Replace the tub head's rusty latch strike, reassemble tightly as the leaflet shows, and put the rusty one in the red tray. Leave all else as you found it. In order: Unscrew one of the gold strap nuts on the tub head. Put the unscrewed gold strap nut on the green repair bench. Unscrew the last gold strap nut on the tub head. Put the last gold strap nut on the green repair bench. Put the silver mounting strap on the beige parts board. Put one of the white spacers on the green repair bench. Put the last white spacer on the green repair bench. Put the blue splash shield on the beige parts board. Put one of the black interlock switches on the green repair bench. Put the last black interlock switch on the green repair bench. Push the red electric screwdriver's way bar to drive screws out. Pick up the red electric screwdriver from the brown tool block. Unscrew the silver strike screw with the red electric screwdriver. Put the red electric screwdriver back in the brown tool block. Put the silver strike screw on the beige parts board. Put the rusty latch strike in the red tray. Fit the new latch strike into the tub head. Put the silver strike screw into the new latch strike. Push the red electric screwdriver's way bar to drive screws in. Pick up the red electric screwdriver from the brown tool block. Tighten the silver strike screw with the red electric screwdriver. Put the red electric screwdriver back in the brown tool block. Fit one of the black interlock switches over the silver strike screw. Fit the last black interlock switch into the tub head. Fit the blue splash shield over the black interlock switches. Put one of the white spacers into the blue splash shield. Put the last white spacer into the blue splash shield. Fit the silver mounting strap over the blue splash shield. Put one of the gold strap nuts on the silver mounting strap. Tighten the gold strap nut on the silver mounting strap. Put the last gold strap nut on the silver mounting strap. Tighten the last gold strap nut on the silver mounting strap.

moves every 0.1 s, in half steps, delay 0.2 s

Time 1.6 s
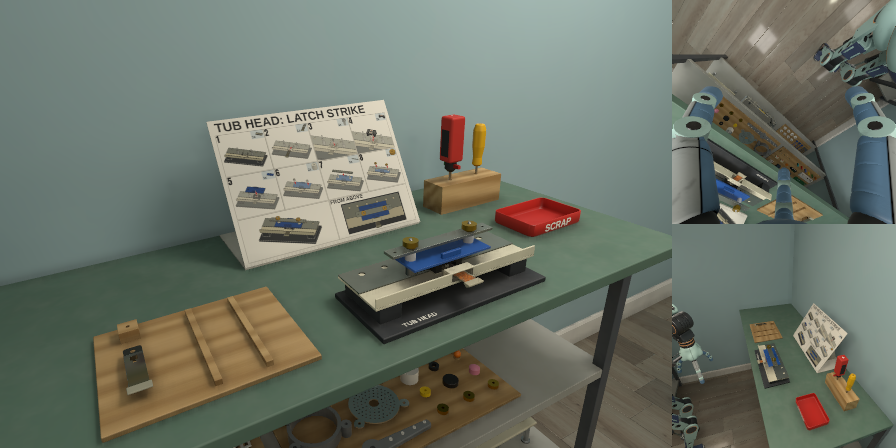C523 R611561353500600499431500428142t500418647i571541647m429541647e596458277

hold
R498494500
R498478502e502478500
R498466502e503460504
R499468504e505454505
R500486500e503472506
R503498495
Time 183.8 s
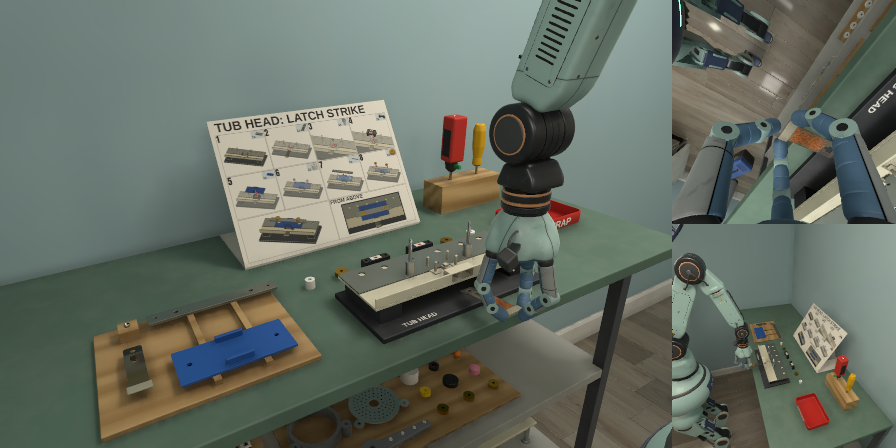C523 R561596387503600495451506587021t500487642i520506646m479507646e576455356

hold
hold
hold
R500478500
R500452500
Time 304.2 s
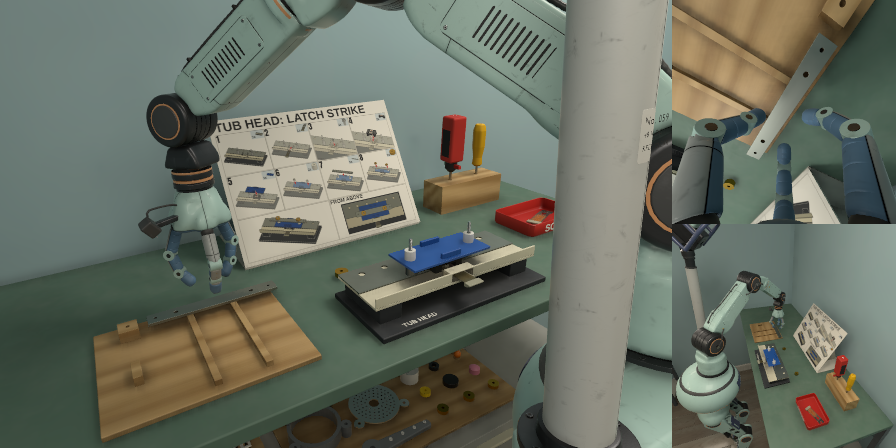C523 R445593412503600495452506587048t500468647i528516647m472516646e514484389

hold
R498522500t500502500i499499500
R498540500t500505499i495497499m505497499
R498542500t500501500i499500500m500499500
R500532500i499500500m501499500
R500516500t500499500i501501500
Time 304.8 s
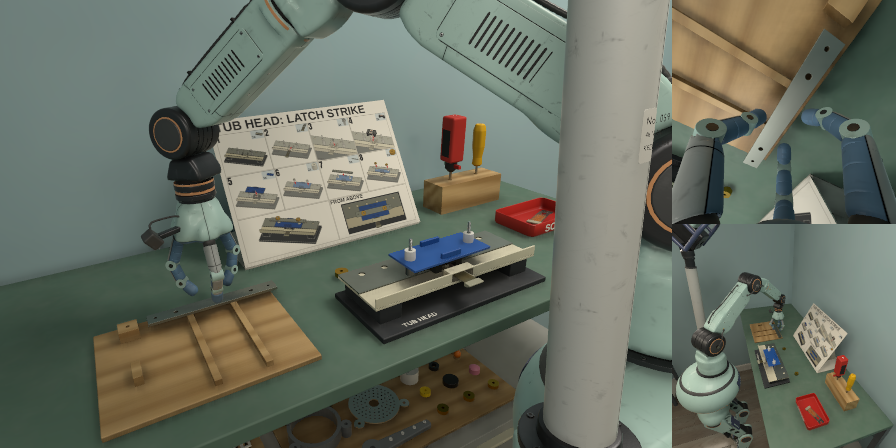C523 R445598412503600495452506587046t500470647i527515646m473516646e512487390

hold
R500502500i501500500
Rt500506500i496497500m505498500
Rt500512500i490494500m510495500
Rt500512500m510495500
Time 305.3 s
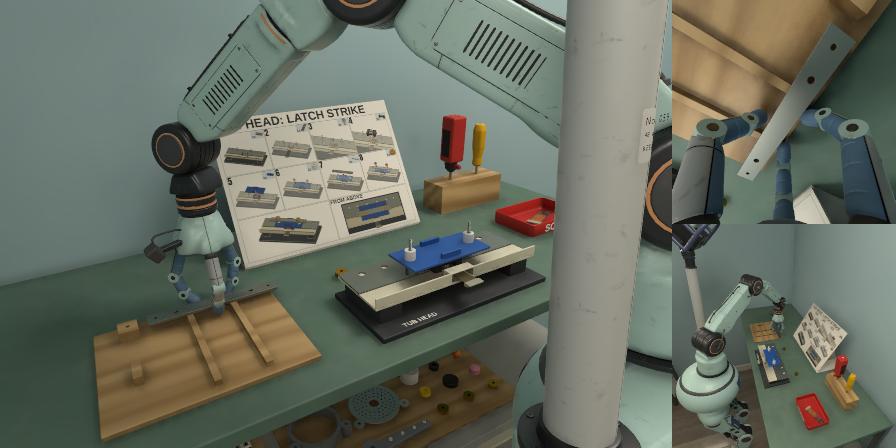C523 R445602412503600495452506587044t500470647i526515646m474515646e511489390

R500500500t500499499i490494500m504497500
Rt500504498i499497499m502497499
Rt500509497i496495497m505495497
Rt500513496i493494495m509494495
R500500500i492493495m509494495
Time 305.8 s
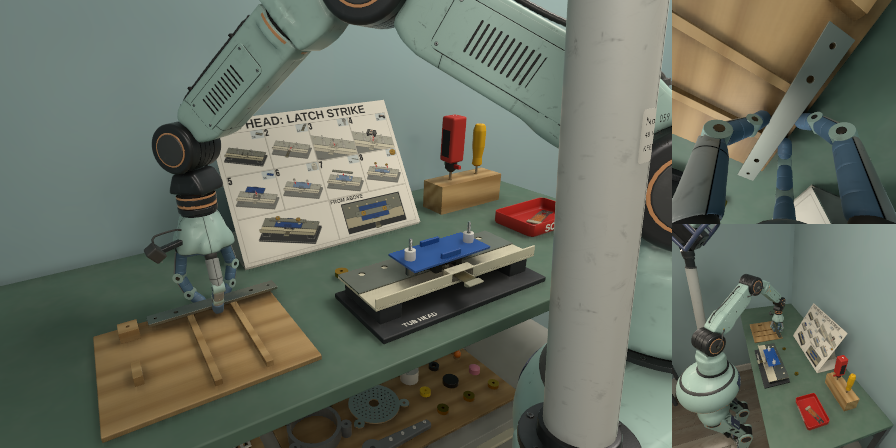C523 R445602412503600495452506587032t500474647i518512647m480512647e511489390

Rm507493496
Rm504493498
Ri495493497m503493498
hold
Ri495493497m505493497
R500498500
R500486500
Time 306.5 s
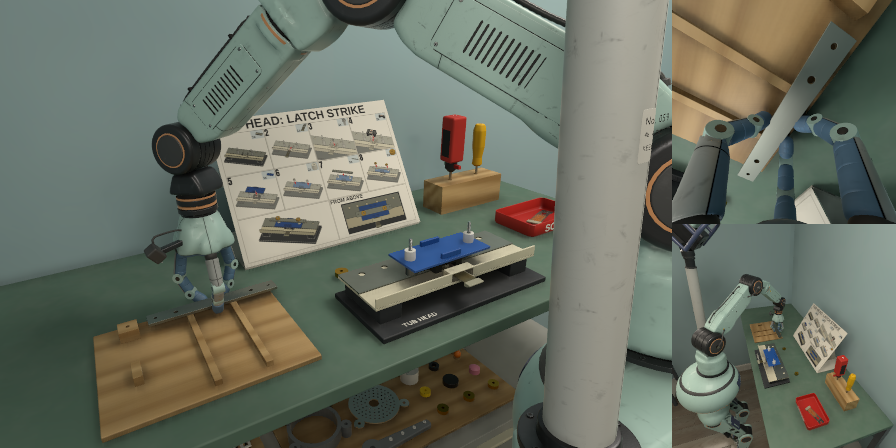C523 R445602412503600495452506587027t500475647i515512645m484512645e511489390

R500472500
R502454500
R506438501
R516422501
R530412502
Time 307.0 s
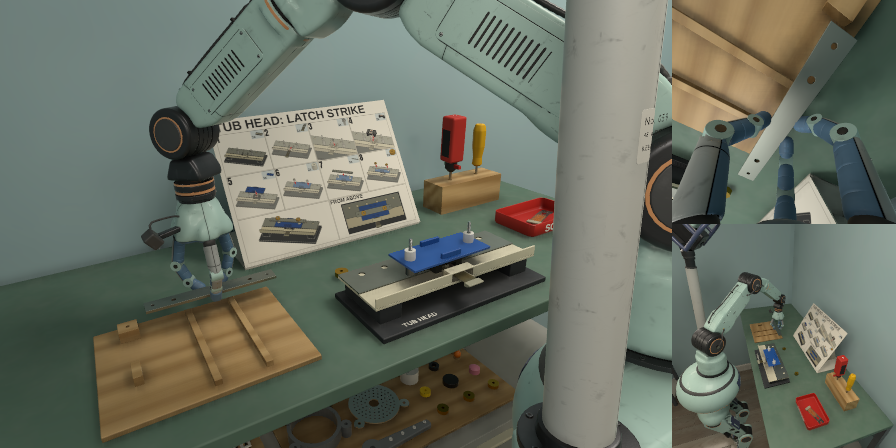C523 R445595412502600495452506587027t500475647i515512645m485512645e513486390

R556414507
R579428512
R599450514
R613468515
R623480517
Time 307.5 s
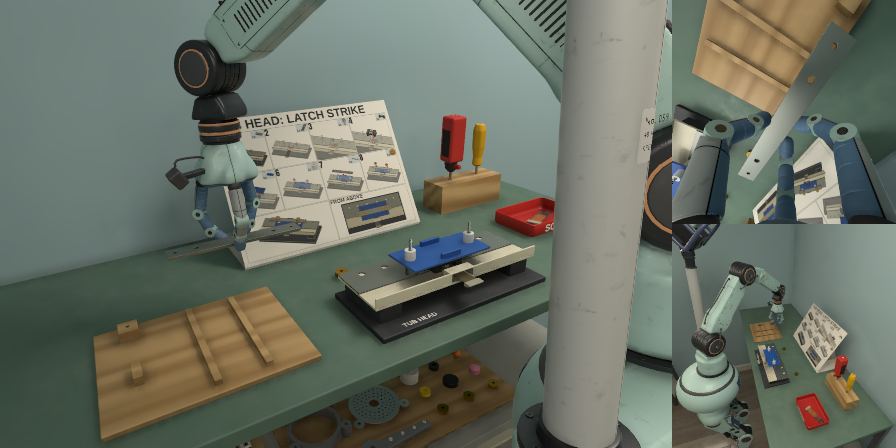C523 R459574414502600495452505587026t500475647i515512645m485512645e527470387

R625486518
R625490518
R625490518
R625490518
R623490517
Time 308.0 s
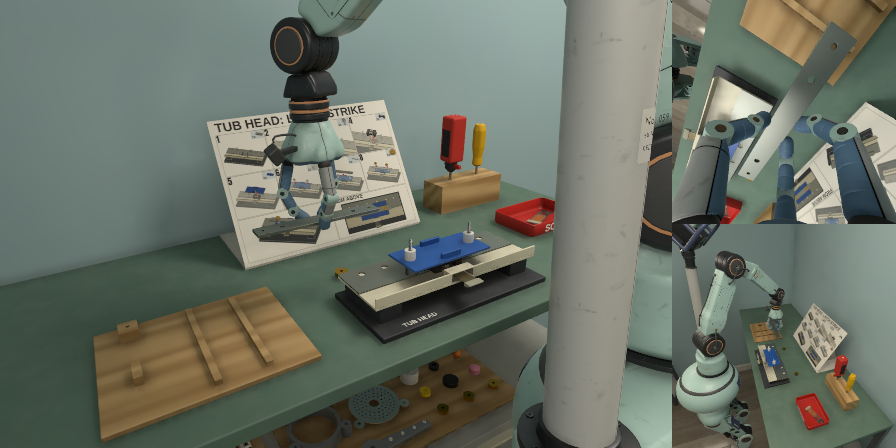C523 R493570418502600495452506587026t500475647i515512645m485512645e549456384

R625490518
R623490517
R619494517
R607504516501498496500
R571524511
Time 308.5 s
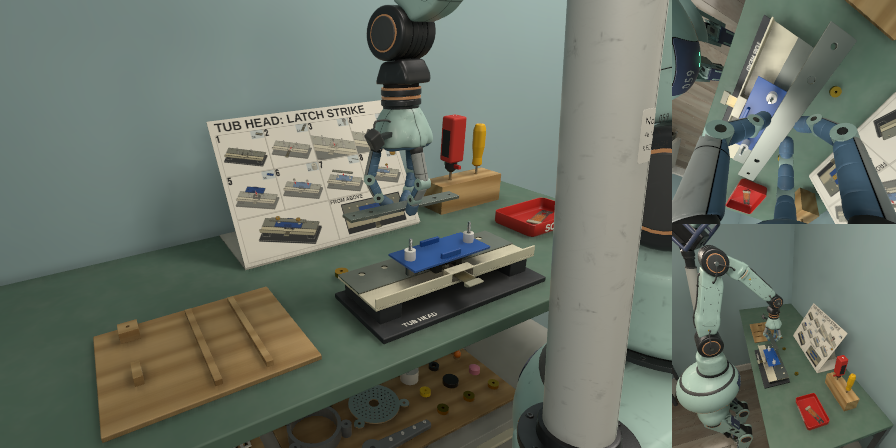C523 R526567423501600494452506587026t500475647i515512645m485512645e568448377

R527538506
R505528503
hold
hold
hold
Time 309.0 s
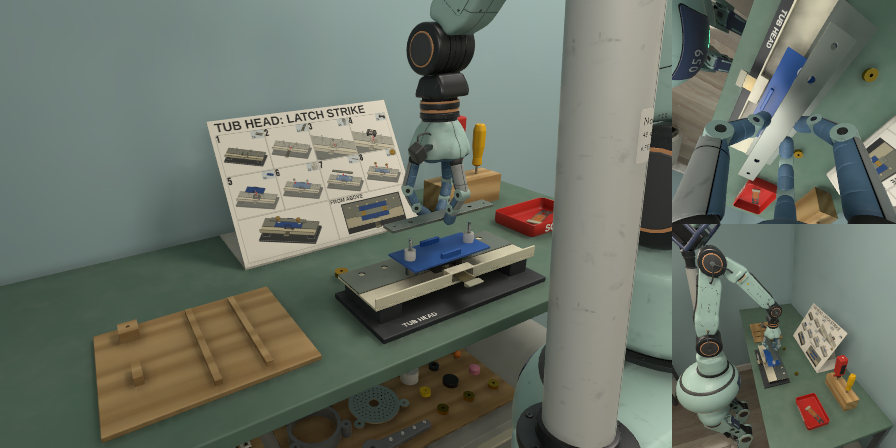C523 R539573425503600494451506587026t500475647i515512645m485512645e571448377

R500500500
R500504500
R500508500
R502510500500502500500
R502510500
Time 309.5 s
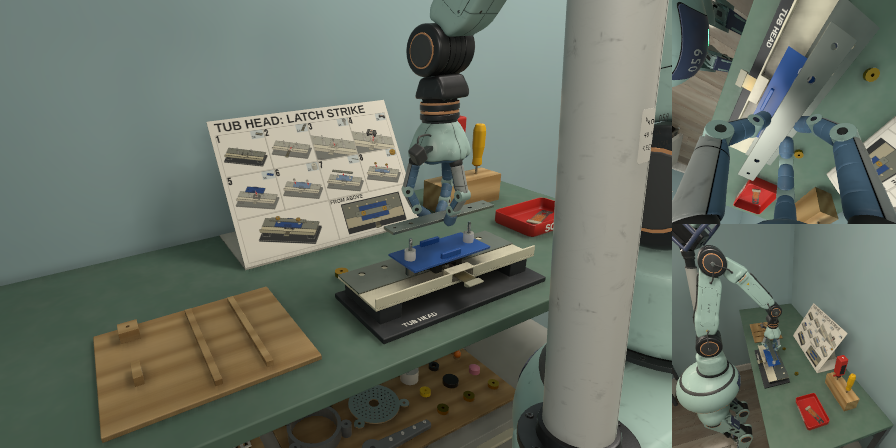C523 R539573425503600495451506587026t500475647i515512645m485512645e571448377

R500510500
R500510500502500500500
R502510498
R502510498
R500510500
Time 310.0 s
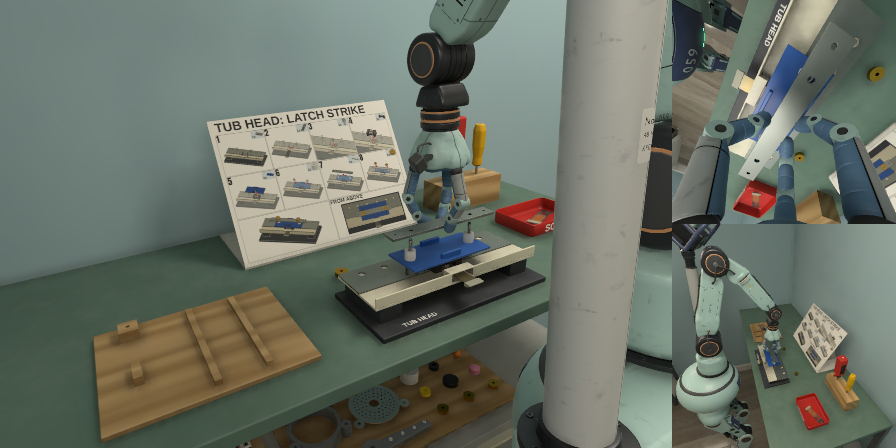C523 R539576425503600495452506587026t500475647i515512645m485512645e570448379

R500508502
R500506502
R500504500
R500506498
R500506500
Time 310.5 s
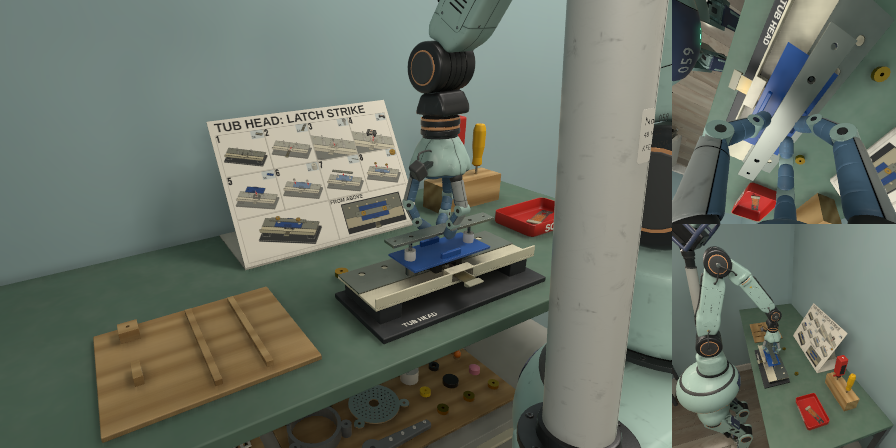C523 R539579425503600495452505587026t500475647i515512645m485512645e569449381

R500504500500502500500
hold
hold
hold
hold
hold
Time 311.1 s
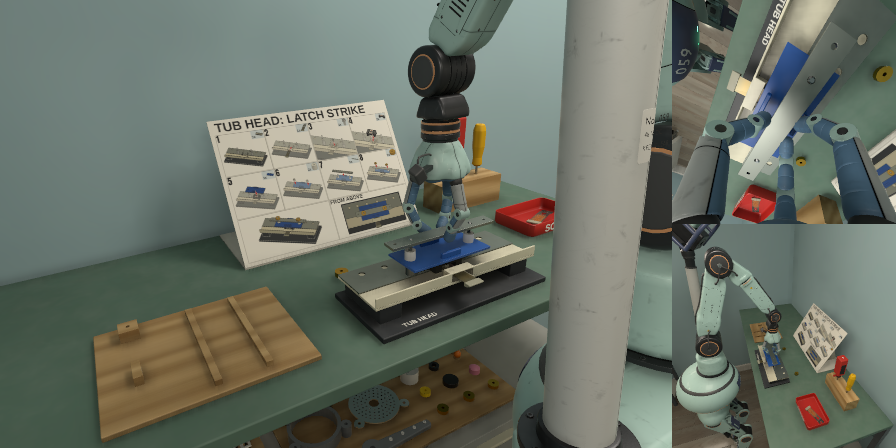C523 R539580425503600495452505588026t500475647i515512645m485512645e568449382

hold
R500506500
R500514500500498500500
R500516500
R500514500t500509497i496495498m504495498
R500508500t500503499i499498499m501498499
Rt500499500i501500500m499501500
Rt500497500i503501500m497501500
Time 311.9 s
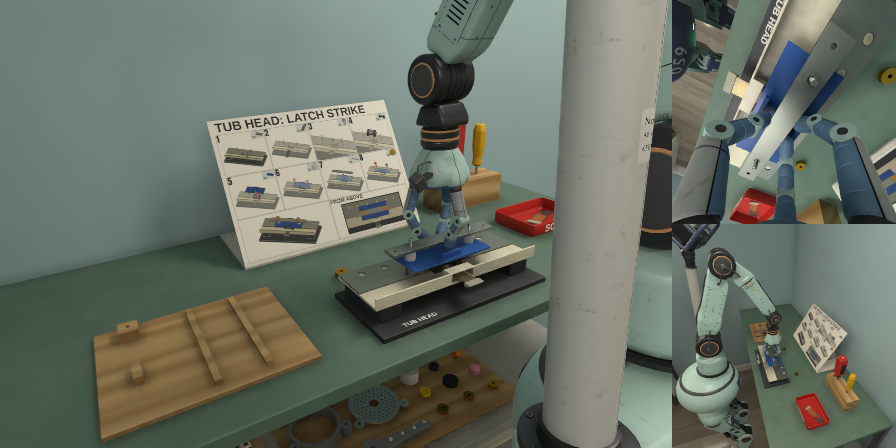C523 R539584425503600495452505587026t500475647i515512645m485512645e566450384

Rt500495500i505502500m495502500
Rt500492499i511504501m489504501
Rt500492499i513504501m487504501
Ri514504502m487504502
Rt500499499i511504501m493501501
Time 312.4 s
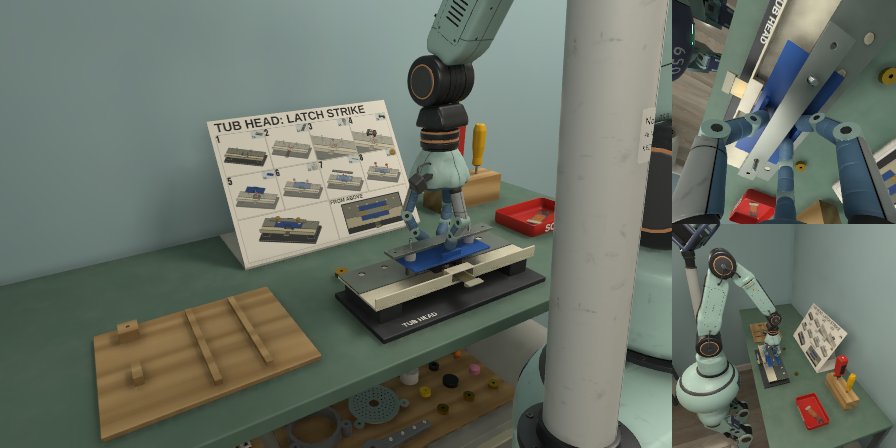C523 R539584425503600496452505587034t500472647i519514645m481514645e566450384

Rt500502500i503501501m500499501
Ri498499500
Ri496498500
Rt500501500
hold
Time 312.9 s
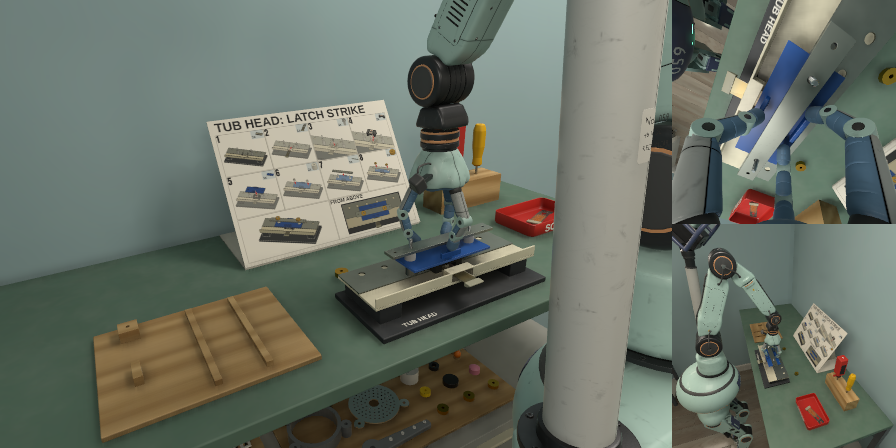C523 R539584425503600496452505587052t500467646i531517647m471516647e566451384

Ri499500500
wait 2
R500476500
R498450500500496502500t500504500i496498500m504498500
R487442501500478502500t500503499i496498499m505497498
R474450507500454500500t500503500i497498500m503498500
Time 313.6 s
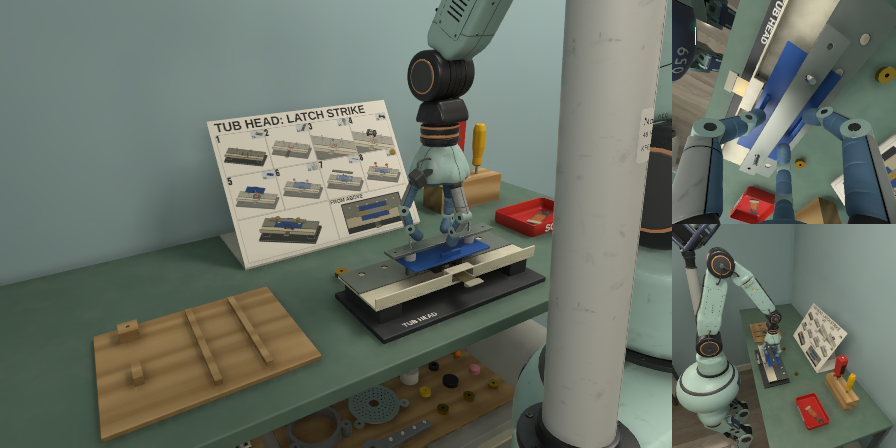C523 R539580425503600496451505587048t500468646i528516646m472516647e567450383

R457472511502426500500t500502500i497498499m504498499
R442494514502404500500i499500501m500500501
R438504516502392502500t500502499i496498499m504498499
R438504516500390502500t500500501i501500500m499501500
R439502516500392502500i501500500m499501500
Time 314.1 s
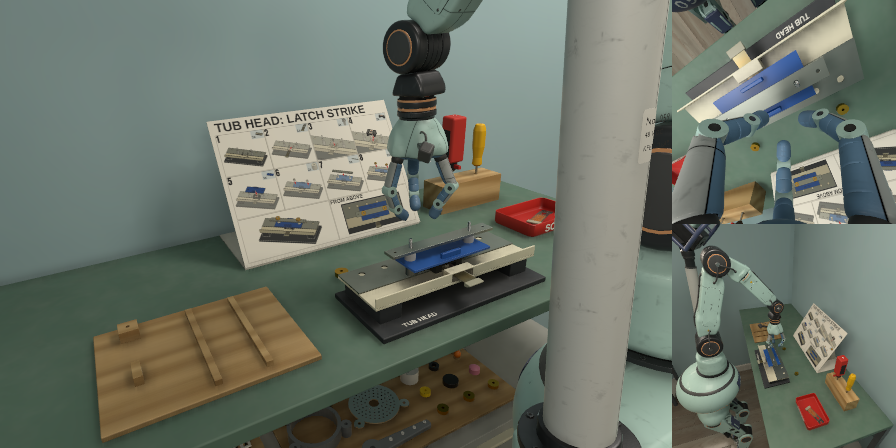C523 R529572428504600498409504542039t500472646i524514646m477513646e568449379

R438504516500392502500t500499501
R440506514499390504500
R442508513499390504500
R448512514499394504500
R454518513500394502500
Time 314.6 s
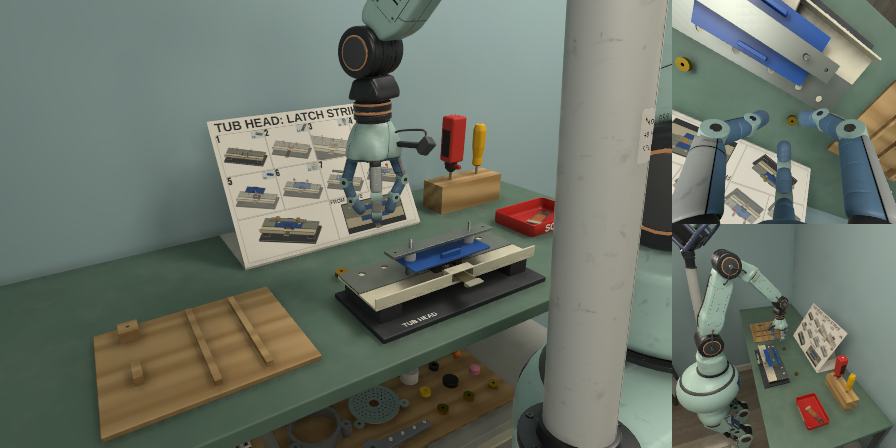C523 R512573432502600500418502443039t500472647i524514646m476514646e559452385

R459530512500396502500
R462542508500400502500
R470560508500406502500
R478576506502414500500
R489572504502432500500
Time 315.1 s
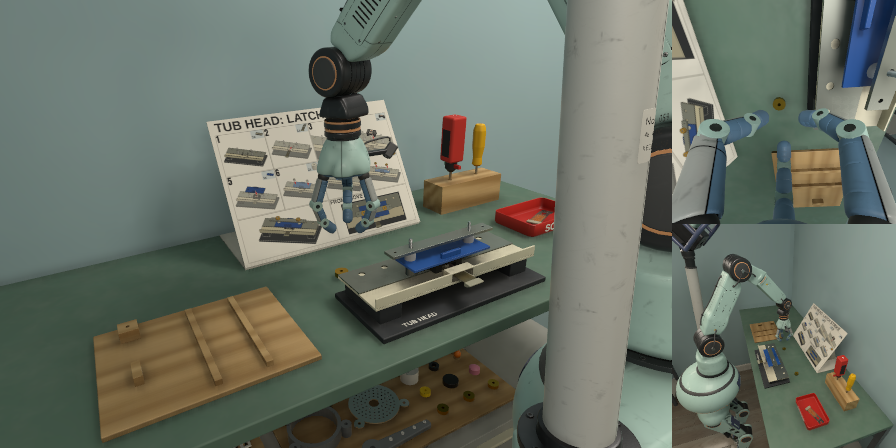C523 R500582435501600500501500400040t500472647i524514646m476514646e549458392

R496556501500452502500
R500530500500474502500
R502510498
R502500498502498500500
hold
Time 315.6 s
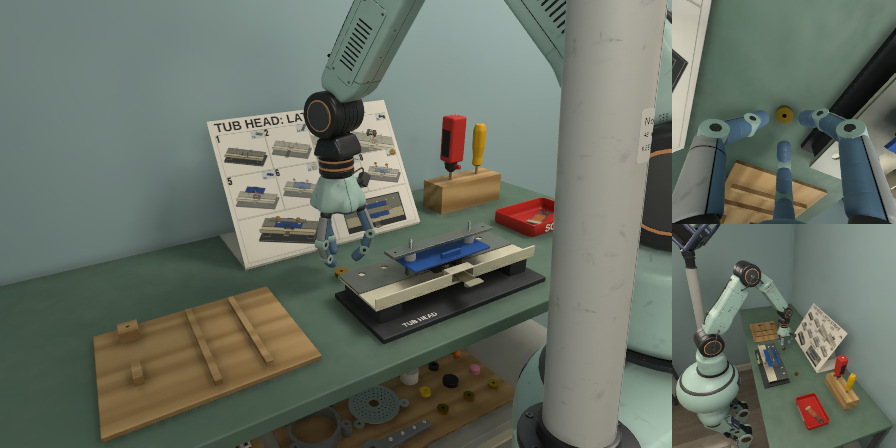C523 R498596436501600500546499411040t500472647i524514646m476514646e541466399

hold
R500518502500502500500t500501499
R502536502t500505499i496498499m504497499
R500536502500502502500t500502500i498499500m502499500
R500526500t500504499i495497498m505497498
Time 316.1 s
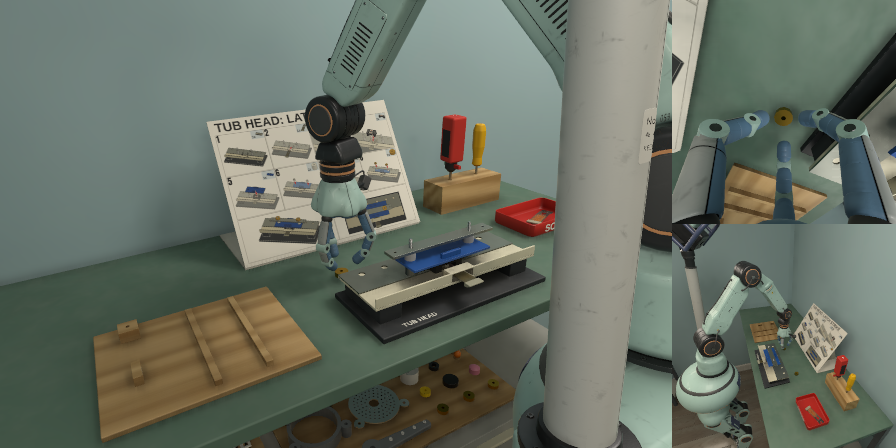C523 R498599435501600500546500411039t500472646i524514646m476514646e540467399

R500514500t500499500i501501500m499501500
Ri501500501m499501501
Rt500499501
Rt500503501i498499501m502499501
Rt500504500i496498500m504498500
Rt500505500i495498500m504497500
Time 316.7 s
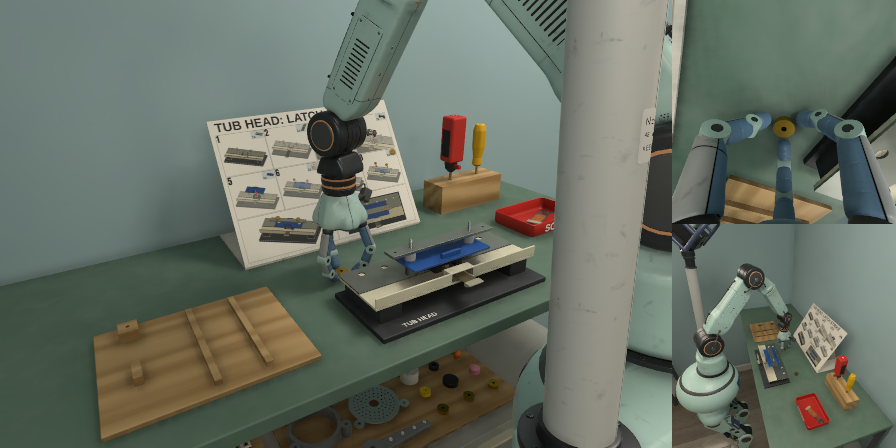C523 R498603436500600500546500411035t500474646i522513646m478513646e538470402

Rt500505500i496498500m504497500
Rt500505500i496498500m504497500
Rt500505500i496497500m505498500
Rt500501500i496497500m501500500
Rt500504498i496498498m505497498
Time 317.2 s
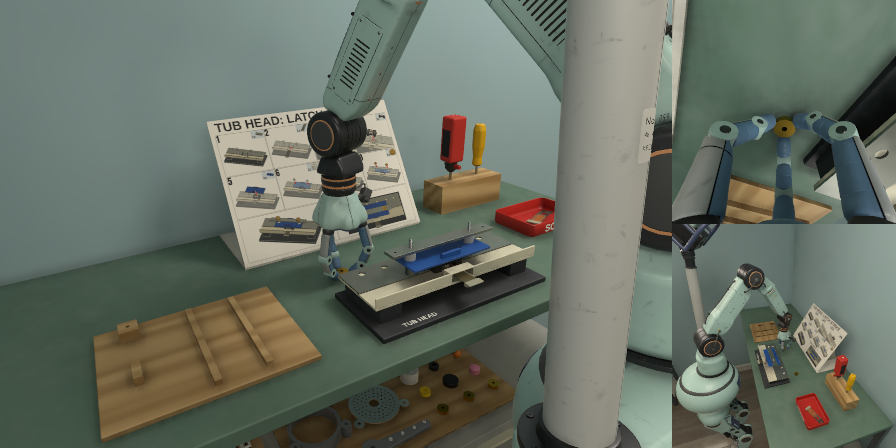C523 R498603436500600500546500411023t500481647i517510647m482510647e538470402

Rt500508496i490494494m511494494
Rt500510495i488493493m513493493
hold
Ri489494494m511494494
hold
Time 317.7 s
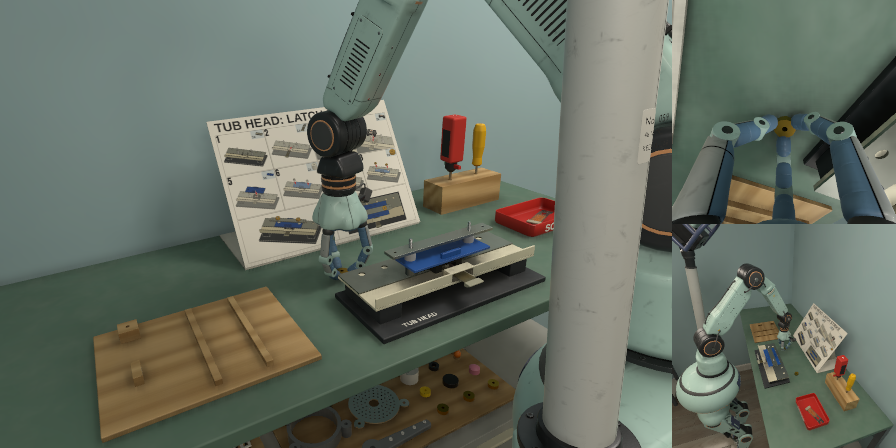C523 R498603436500600500546500411020t500483646i516509646m484509646e538470402

hold
R500478500
R500452500
R500428498
R502414498
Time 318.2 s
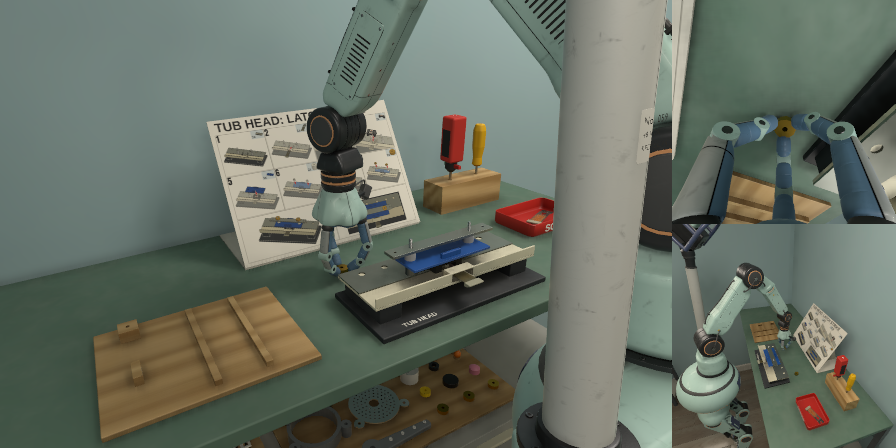C523 R498598436500600500546500411019t500483646i516509646m484509646e540467400

R505406497i488493494m511494494
R509406494t500510495i486492492m513493493
R529412479t500511495i485491492m515492493
R550422465498500498500t500512494i484491491m515492492
R574442450
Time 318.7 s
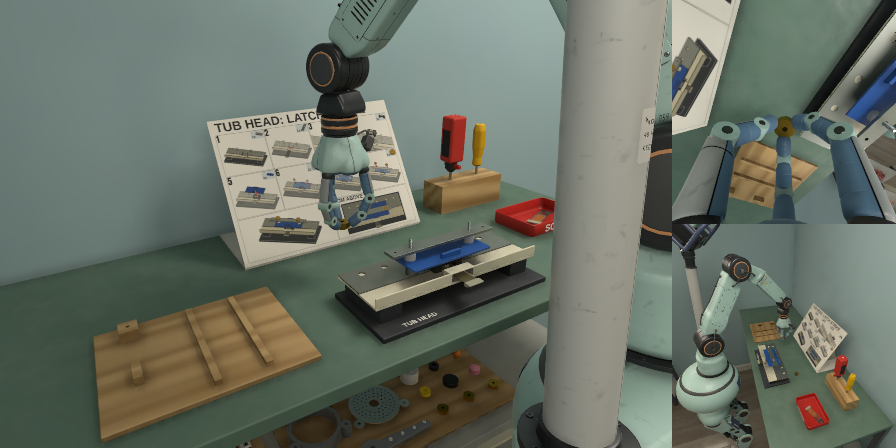C523 R500576434499600501546501411019t500483646i516509646m484509646e550458391

R590460439
R593472436
R586486440
R555512462
R524534484
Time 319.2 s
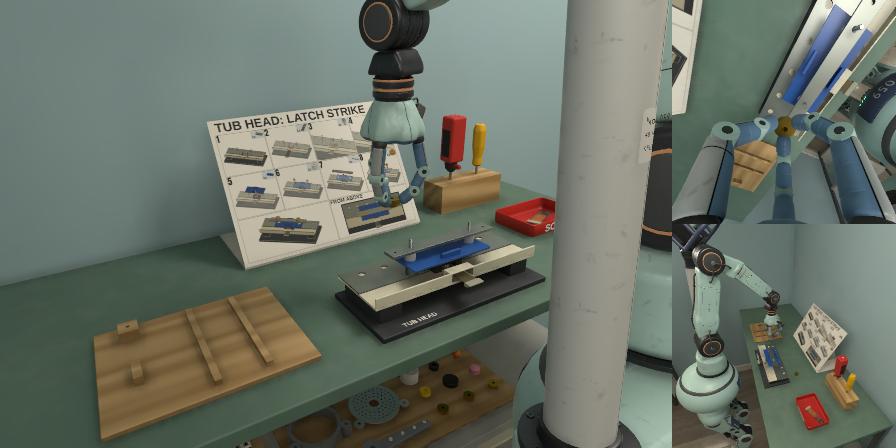C523 R521563420500600501546501411019t500483646i516509646m484508646e570447374

R505528497498498498500t500510496i486492493m513493494
R500510500t500508497i489493494m511495495
hold
hold
R498518502
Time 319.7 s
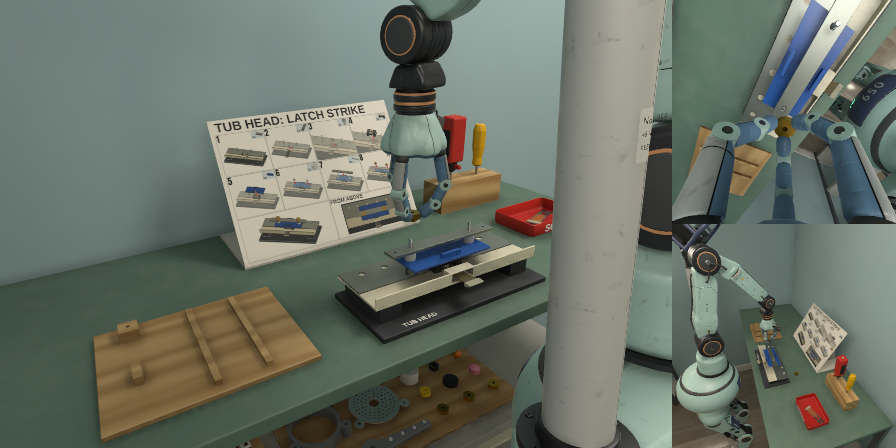C523 R527568416500600500546500411019t500483646i516509646m484509646e573446371

R498534502
R498534502
R500526500
R500516500
Ri488494494
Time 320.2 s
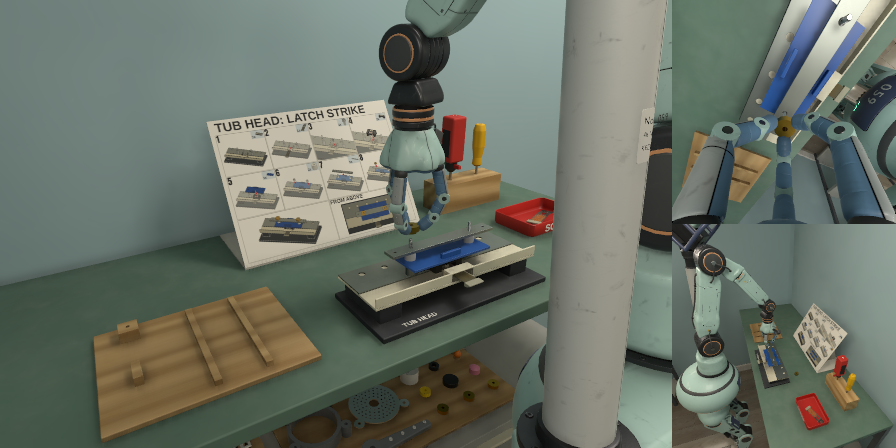C523 R526574416501600500546499411019t500483646i516509646m484509646e570447374

hold
hold
R500500500500502502500
hold
R500502500
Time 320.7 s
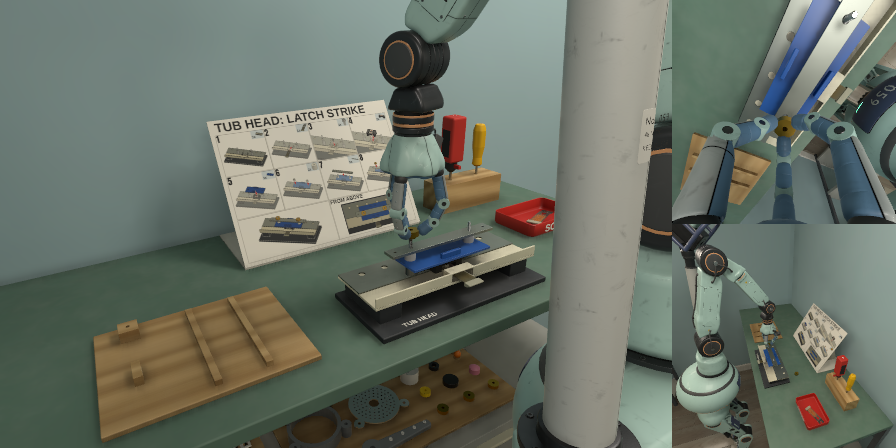C523 R526575416500600500546500411019t500483646i516509646m484509646e569448375

R500506500
R500508500
R500508500
R500508500
R500508500
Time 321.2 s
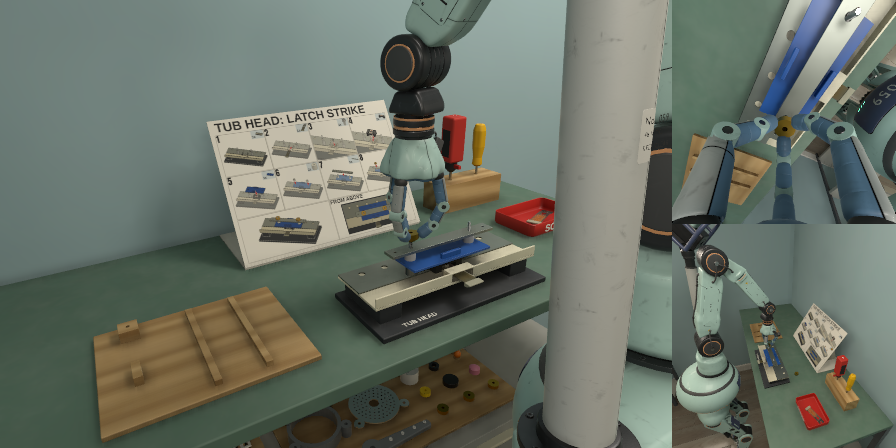C523 R526576416500600500546500411019t500483646i516509646m484509646e568448376

R500508500
R500510500
hold
R500502500
Rt500509496i488493494m512494494
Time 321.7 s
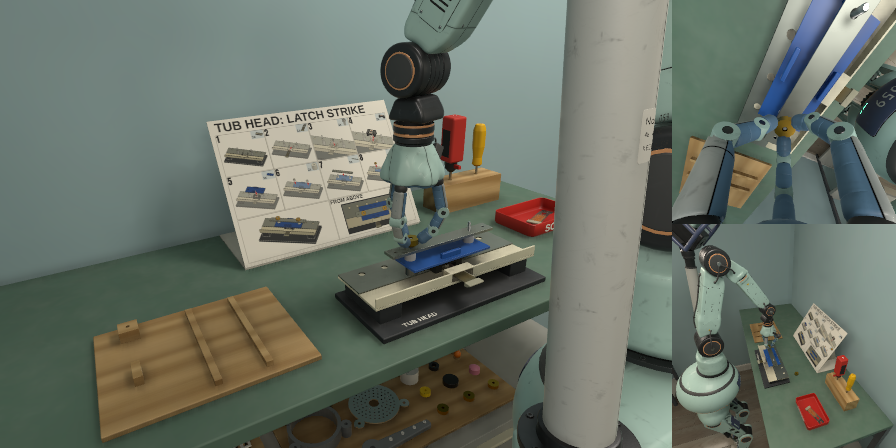C523 R526579416500600500546500411019t500483646i516509646m484509646e567449378

R500500500t500508496i489493494m511495495
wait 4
R500500498500548500500
R500500498500596500500
R500502498500616500500t500509496i487494494m511494494
R500502498500618500500t500511495i485494492m512493493
R500500498498616500500t500512495i484493492m514492493
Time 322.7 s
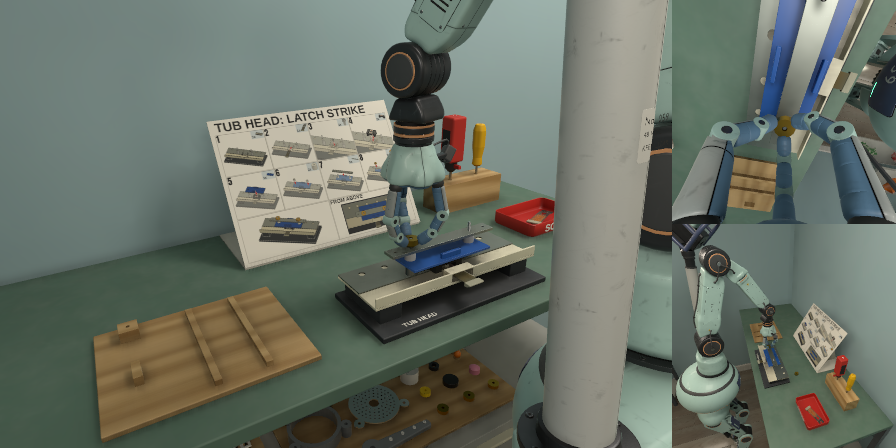C523 R526579416500600500501500400020t500482646i516508646m485509646e567449377

R500500498498616500500t500513494i483492491m514492492
R500502498498616500500
R500502498500616500500
R500502498500616500500
R500502498498618500500
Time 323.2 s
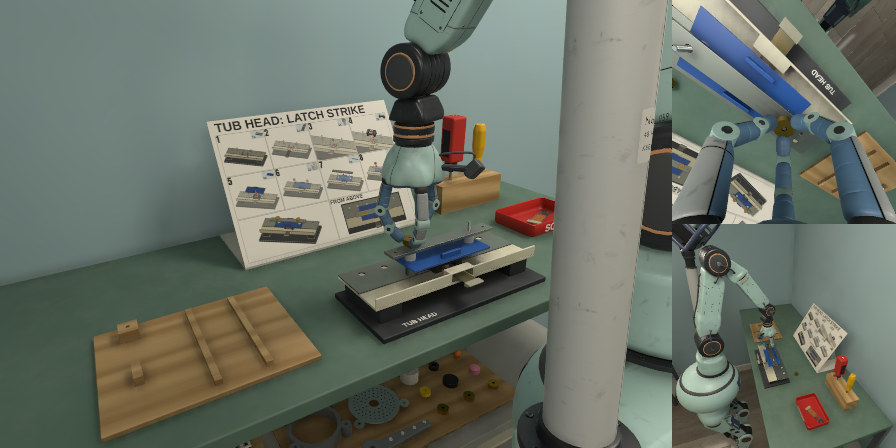C523 R526579416500600500417500444019t500483646i516508646m484508646e567449377

R500502498498616502500
R498502500500618500500
R498502500500616500500
R498502500500616502500
R500502500500616502500
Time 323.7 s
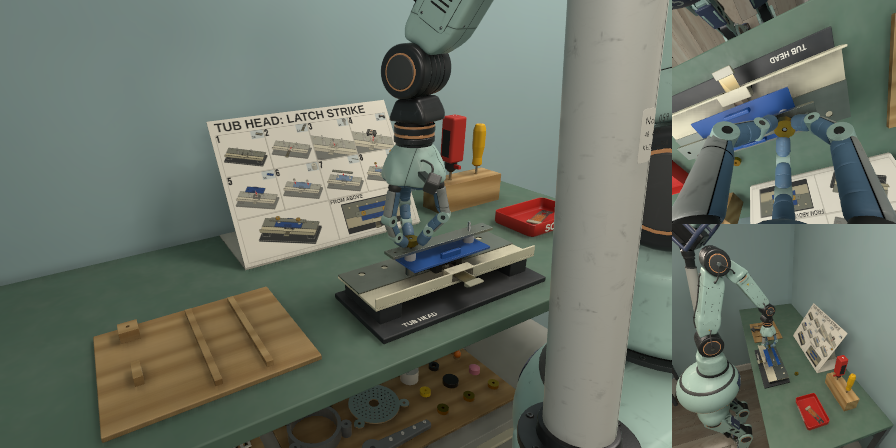C523 R527579416501600500418500557019t500483646i515509646m484508646e566449378

R500502500498616500500i485491492m516493492
R500502500498616500500
R500502500500616500500
R500502500500616500500
R500502500500616502500
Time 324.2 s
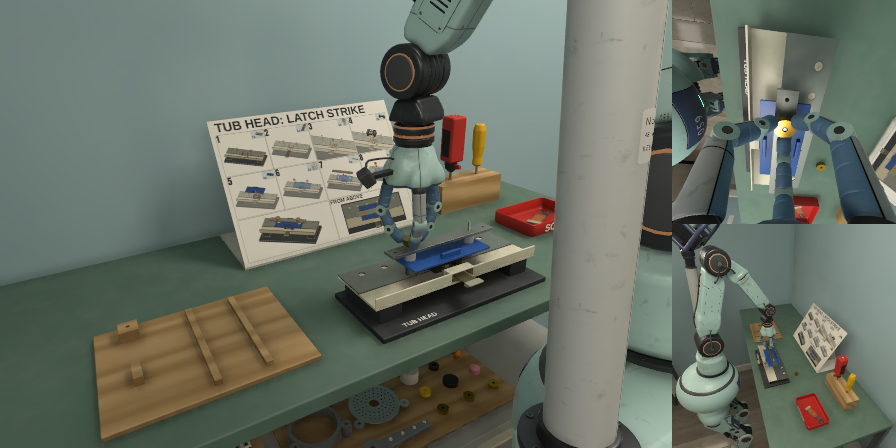C523 R527579416500600499513501599019t500483646i516509646m485509646e567449378

R500502502500618500500
R500502502500618500500
R500502500500618500500
R502502500500618500500t500509496i487494494m511494495
R502502500500616500500t500503498i495498498m504498498
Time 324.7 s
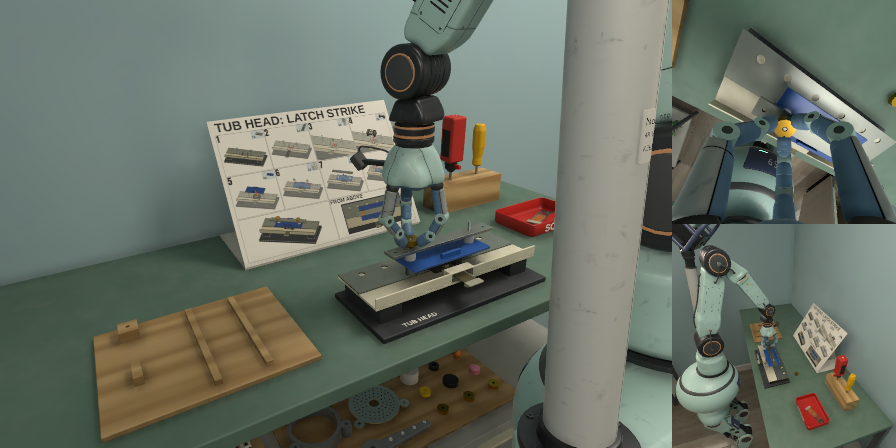C523 R526579416500600500590500544019t500483646i516508646m485509646e567449378

R502504500500606500500t500499500i501501500m499501500
R502504500500568500500t500497500i503502500m497502500
R502502500500526500500t500496500i504503500m496503500
hold
R500500500i502501500
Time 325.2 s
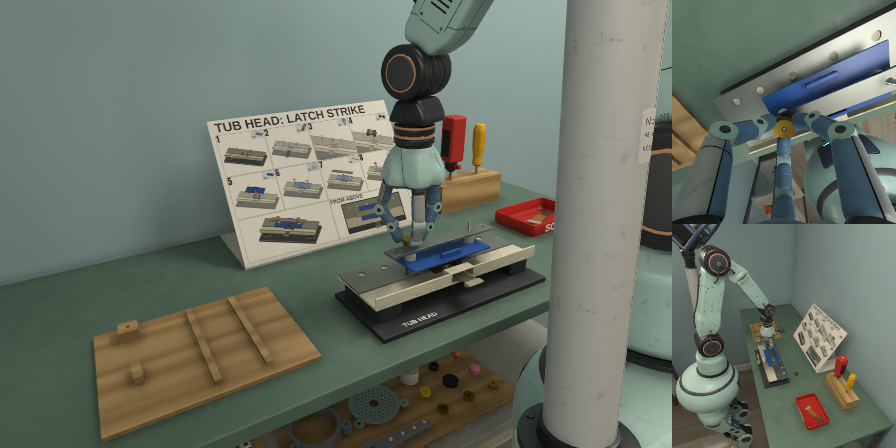C523 R526579416500600501588501453023t500480646i518509646m484509646e567449377

R500500500500492500500t500498500i501501500
R500500500500450500500m499500500
R500500500500406500500
R500500500500388498500m499500500
R500500500500384498500i500501500
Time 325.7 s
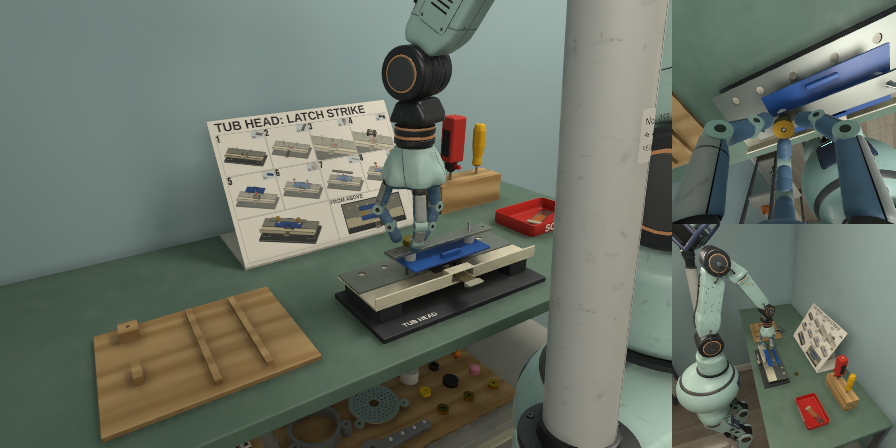C523 R527579416500600500594501466031t500477646i521511646m480512646e567449378

R500500500500382500500t500499500
R500500500500384500500
R500500500500384500500
R500502500500382500500
R500502500500382500500
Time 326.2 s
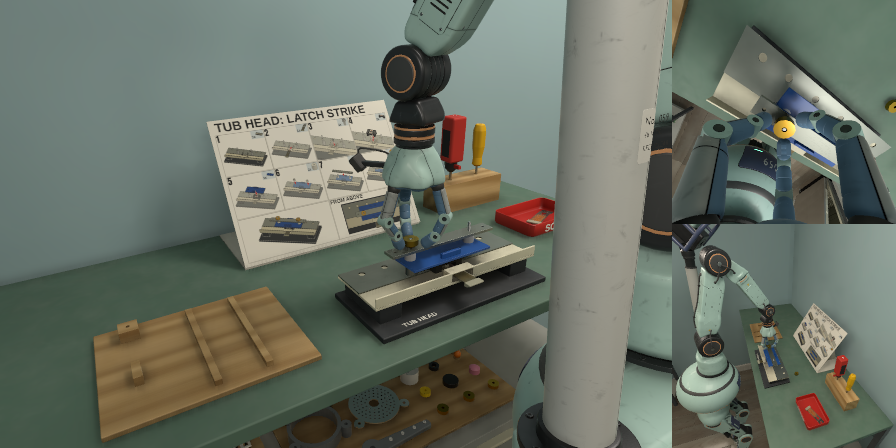C523 R527579416500600500574500567032t500476646i521512646m480512646e566449378

R500500500502382500500
R500500500502382500500
R500500500500384498500
R500500500500384498500
R500500500500382500500
